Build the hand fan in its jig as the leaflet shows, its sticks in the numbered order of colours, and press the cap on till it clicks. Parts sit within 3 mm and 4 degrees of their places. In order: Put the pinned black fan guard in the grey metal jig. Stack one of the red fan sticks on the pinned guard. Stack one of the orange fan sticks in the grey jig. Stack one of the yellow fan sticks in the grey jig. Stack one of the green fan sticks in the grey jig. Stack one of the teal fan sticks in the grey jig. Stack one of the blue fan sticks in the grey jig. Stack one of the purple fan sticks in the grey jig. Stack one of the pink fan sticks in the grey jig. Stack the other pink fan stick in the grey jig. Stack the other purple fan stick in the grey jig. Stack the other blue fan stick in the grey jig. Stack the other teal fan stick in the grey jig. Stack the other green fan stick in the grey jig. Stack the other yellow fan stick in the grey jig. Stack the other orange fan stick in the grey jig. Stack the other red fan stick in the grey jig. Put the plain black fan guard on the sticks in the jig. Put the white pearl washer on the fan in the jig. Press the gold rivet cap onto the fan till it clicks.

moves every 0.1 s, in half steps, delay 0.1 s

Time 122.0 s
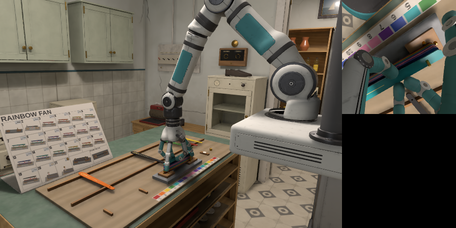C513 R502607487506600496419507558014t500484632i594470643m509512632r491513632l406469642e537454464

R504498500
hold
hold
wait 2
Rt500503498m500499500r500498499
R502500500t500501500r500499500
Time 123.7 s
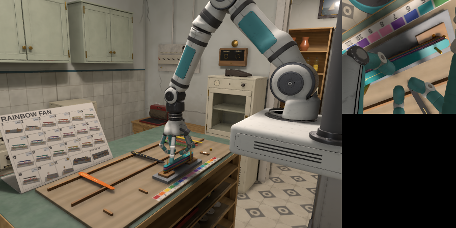C513 R505599497505600497408505540029t500477632i609465632m514518632r486518632l394465635e544450467

R516498603502442502500
R516500603502442502500
R516498603502440502500i501499499
R516498603502440502500
R516498603500442502500
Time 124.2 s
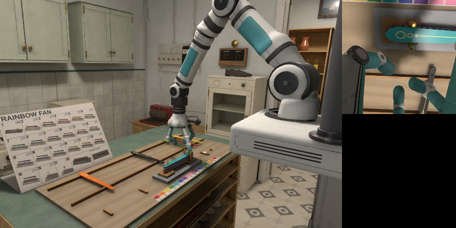C513 R509599525503600500401503486030t500477633i612464629m514518632r486518632l388464629e548456479

R516500603500442502500
R516508603502442502500
R514520602502442502500
R514544600500442502500
R513566594500446502500
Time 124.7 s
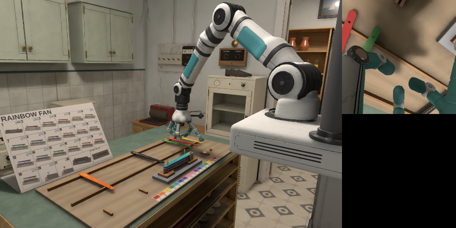C513 R513602553501600500423501436030t500477633i613463629m514518632r486518632l388464629e550470494

R512562570500460502500
R509540543502474502500
R504518519502486500500
R502504504502496500500
hold
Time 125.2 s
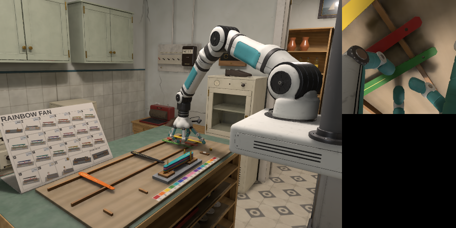C513 R515614567500600499444500417030t500477633i613463629m514518632r486518632l388464629e550482502

hold
hold
hold
R500498496
R498498496
hold
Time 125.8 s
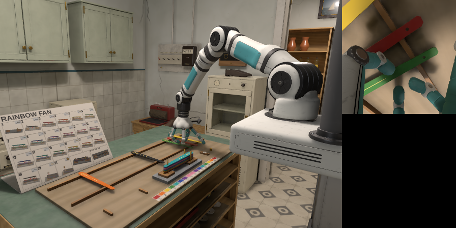C513 R515614567500600500443500418030t500477633i613463629m514518632r486518632l388464629e550482501

hold
hold
R500512498t500503500m498498500r502498500
R500524498500502500500t500505500m497496500r503496500
R500522498t500505500
R500510498t500505500m497496500r503496500
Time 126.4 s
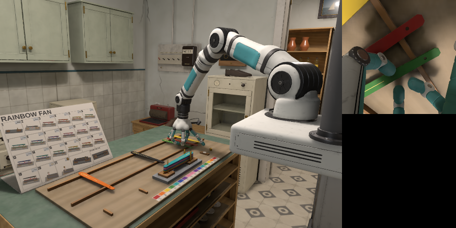C513 R514618567500600500443500418024t500480633i613463629m512516632r488516632l388464629e550484502

R502504498t500505500m497496500r503496500
Rt500500499m499500500r501500500
Rt500502499i498501502m499498499r501498499l502500502
Rt500503498i494502505m499498498r501498498l505502505
Rl506502505
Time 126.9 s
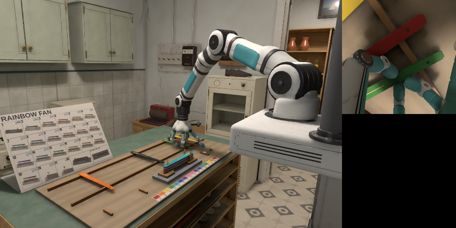C513 R514619567500600500443500418016t500484632i612463630m509513632r490513632l388464630e549485502

R500498498i494502505m499497498r502498498l506502505
R500496498i494502505l506502505
R500492498i494502505l506502505
R500480498i494502504m498498499r501498499l506502505
R500464496500502500500i494502504
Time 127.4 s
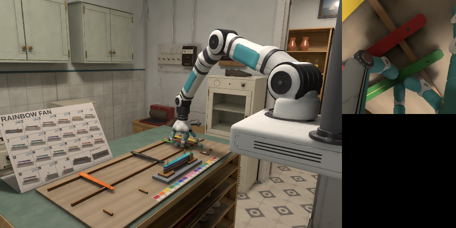C513 R514618567500600500443500418015t500485632i603466638m509513632r491513632l397466638e550484502

R498438480500510500500i494502504l501500501
R495418457500524500500t500503498i494502504l499500499
R491418426500540500500
R486432402498554500500
R483460391498562500500
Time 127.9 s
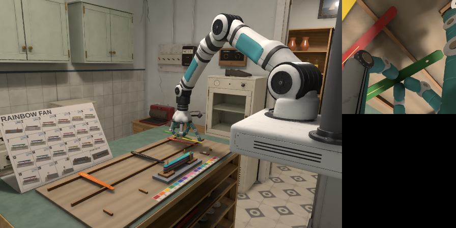C513 R512600555500600500426500433015t500485632i595469643m509513632r491513632l401468641e551465490

R483484389498562500500
R485496389498562500500
R485498391500562500500
R485498389500564500500
R483498389498564500500
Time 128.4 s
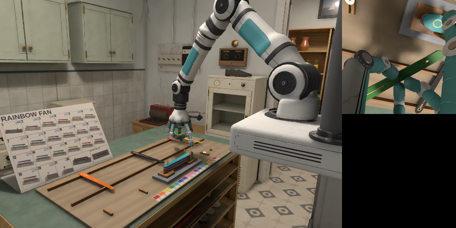C513 R508597526500600501401500486015t500485632i594469643m509513632r491513632l402468641e548453476

R485498391498562500500
R485498391498562500500
R487498394498562500500
R488500402500558500500
R491500424500544502500
